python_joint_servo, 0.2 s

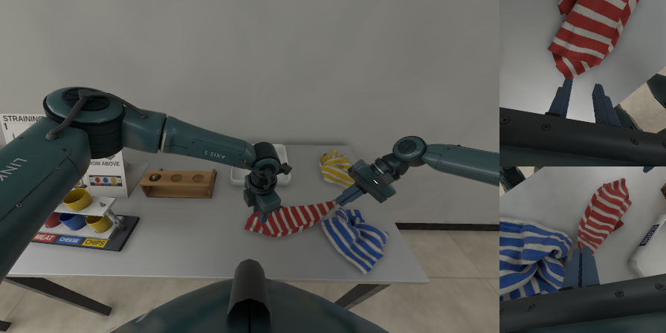R joints 86 63 -107 90 125 -62 40, 449 -272 125, -8 56 -83, 50 74 46, 2. L joints 94 5 -115 88 -85 66 17, 420 -30 102, 0 1 -100, -90 -43 0, 31. Torso joints 494. Base. Head 0 43. Camera 112 0 578, 73 0 -68, 0 -100 0
right.servo_j([1.506, 1.105, -1.874, 1.563, 2.190, -1.087, 0.694])
right.gripper.move(0.002)
left.servo_j([1.643, 0.082, -2.008, 1.544, -1.480, 1.149, 0.300])
left.gripper.move(0.031)
torso.move(0.494)
base.move(0.000, 0.000, 0.000)
head.move(-0.001, 0.750)

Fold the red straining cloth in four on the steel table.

right.servo_j([1.508, 1.106, -1.874, 1.563, 2.191, -1.088, 0.694])
right.gripper.move(0.004)
left.servo_j([1.611, 0.064, -1.979, 1.529, -1.512, 1.174, 0.057])
torso.move(0.493)
